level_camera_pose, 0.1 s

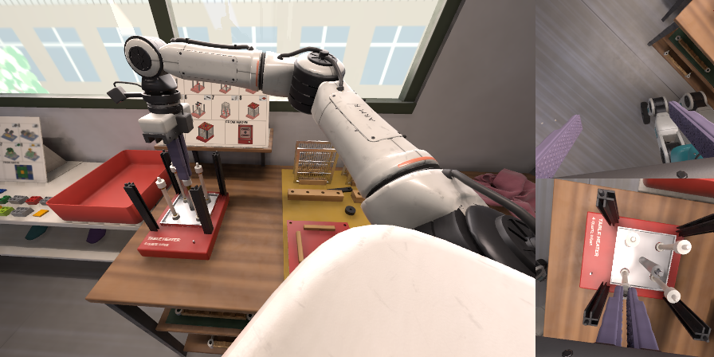R -223 277 392, -4 100 0, 6 0 100, 7. L -450 115 -132, 0 100 0, 66 0 75, 128. Base. Head -49 37. Camera 509, 0 60 80, 100 0 0
R444569348496600500506500600007 L388529217500600500566500575128 B500500500 E500500

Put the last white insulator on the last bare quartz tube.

R444571348495600500506500600000
